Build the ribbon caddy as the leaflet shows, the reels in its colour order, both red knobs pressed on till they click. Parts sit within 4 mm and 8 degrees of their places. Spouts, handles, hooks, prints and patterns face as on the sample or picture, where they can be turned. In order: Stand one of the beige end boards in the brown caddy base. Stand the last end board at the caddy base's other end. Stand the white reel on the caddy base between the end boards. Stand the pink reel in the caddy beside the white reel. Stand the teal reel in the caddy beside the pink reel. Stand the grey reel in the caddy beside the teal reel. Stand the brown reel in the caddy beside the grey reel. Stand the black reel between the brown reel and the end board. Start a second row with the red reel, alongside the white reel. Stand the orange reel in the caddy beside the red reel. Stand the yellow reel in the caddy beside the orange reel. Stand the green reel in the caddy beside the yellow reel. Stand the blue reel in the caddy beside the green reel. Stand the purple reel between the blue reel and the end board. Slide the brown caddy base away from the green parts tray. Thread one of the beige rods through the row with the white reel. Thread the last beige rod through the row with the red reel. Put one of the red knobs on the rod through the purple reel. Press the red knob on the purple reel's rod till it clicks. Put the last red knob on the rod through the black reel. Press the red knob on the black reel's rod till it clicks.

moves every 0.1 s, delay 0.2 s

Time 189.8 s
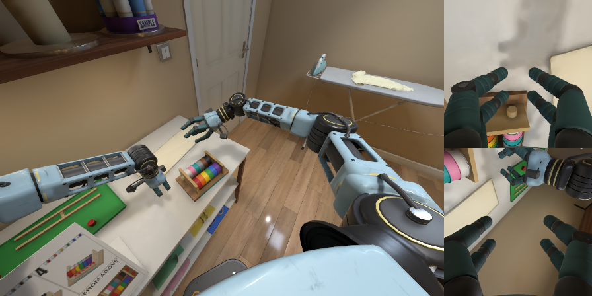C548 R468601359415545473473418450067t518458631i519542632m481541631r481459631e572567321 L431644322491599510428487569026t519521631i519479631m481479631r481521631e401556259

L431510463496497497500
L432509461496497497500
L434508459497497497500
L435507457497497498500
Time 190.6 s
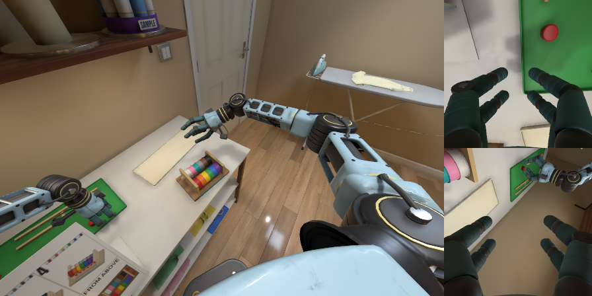C548 R469601359415545473473418450067t518458631i519542632m481541631r481459631e572567322 L384651295500600502423499564026t519521631i519479631m481479631r481521631e381558229

L443502448497497500500
L444502446
L446501446498498500500
L450500447498498500500
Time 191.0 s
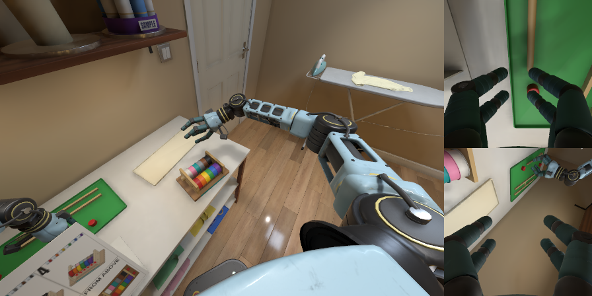C548 R469602359415545473473418450067t518458631i519542632m481541631r481459631e572567322 L364653277501600498421502561026t519521631i519479631m481479631r481521631e378558215

L456500453498498501500
L464500460498498501500
L473499470
L481499479
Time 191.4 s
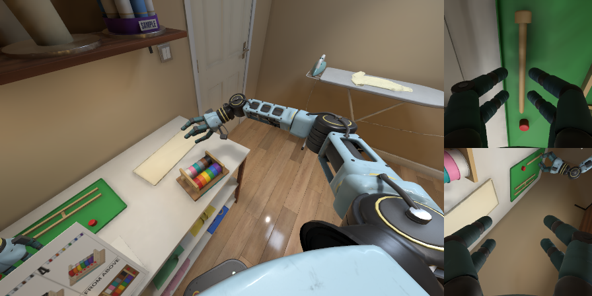C548 R469602359415545473472418450067t518458631i519542632m481541631r481459631e572567322 L347653260502600497420503559026t519521631i519479631m481479631r481521631e378558204

L490499488
hold
hold
hold
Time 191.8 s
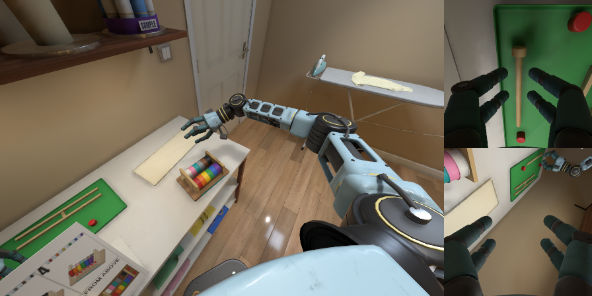C548 R469602359415545473472418450067t518458631i519542632m481541631r481459631e572567322 L340653253501600496419504559026t519521631i519479631m481479631r481521631e378559201

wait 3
L502499501
L503499501
hold
hold
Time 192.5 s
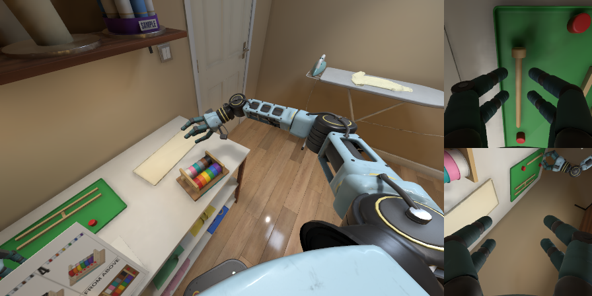C548 R469602359415545473472418450067t518458631i519542632m481541631r481459631e572567322 L340653253501600496419504559026t519521631i519479631m481479631r481521631e378559201

hold
L501508499500499500500
L500516498
L500521499
L501521499
